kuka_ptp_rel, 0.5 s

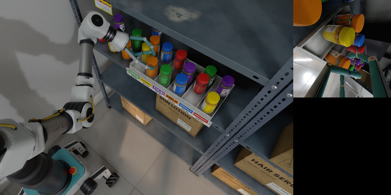R joints 38 -11 -34 79 -42 -107 89, 682 -133 881, 44 -63 -64, 15 -65 74, 83, tips 0 54 154, 25 14 200, -53 31 200. Torso joints 317. Base. Camera 183 -520 1573, 40 33 -85, 63 -77 0

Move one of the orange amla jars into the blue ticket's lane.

PTP_REL {A1 0.02, A2 -0.01, A3 0.00, A4 -0.05, A5 0.01, A6 0.01, A7 0.01}
GRIP(51.3)
SET_index({index_x -8.8, index_y -4.7, index_z 0.1})
SET_middle({middle_x 15.6, middle_y -9.3, middle_z -0.5})
